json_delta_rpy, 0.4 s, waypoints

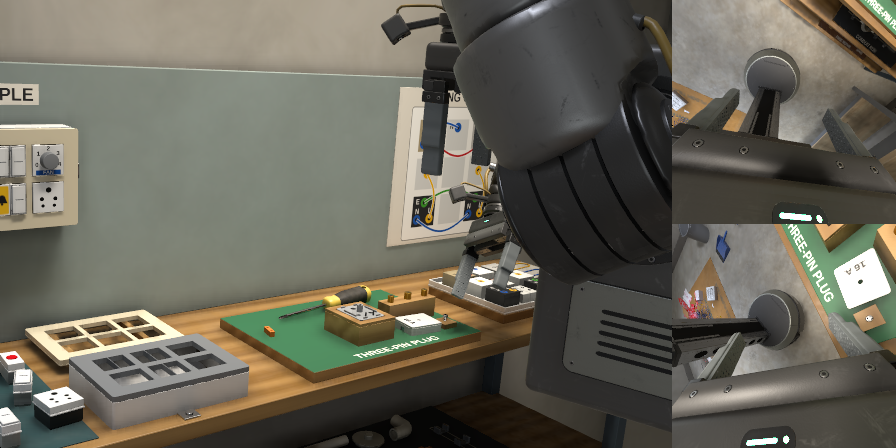R 429 -417 978, -4 61 -79, 77 -49 -41, 110. L 313 -48 1228, 0 0 -100, 0 -100 0, 110. Camera -69 762 1344, 54 -81 -22, -82 -56 7

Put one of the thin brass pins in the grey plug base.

{"right": {"position": {"x": 49.6, "y": 9.5, "z": -5.9}, "rotation": {"roll": -9.8, "pitch": -6.3, "yaw": 19.9}}, "left": {"position": {"x": -0.5, "y": 0.1, "z": 0.1}, "rotation": {"roll": 0.0, "pitch": 0.0, "yaw": 0.1}}}
